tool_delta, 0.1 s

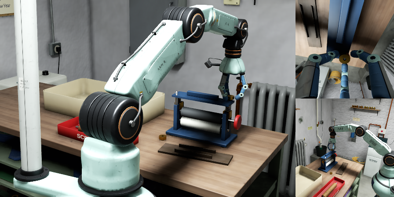R 311 456 1478, 0 100 0, 76 1 65, 35, tips 0 -26 146, 22 13 146, -22 13 146. Base. Camera 638, 0 30 95, 100 0 0

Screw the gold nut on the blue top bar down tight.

R500500500500500445500t500500500i500500500m501499500 B500500500
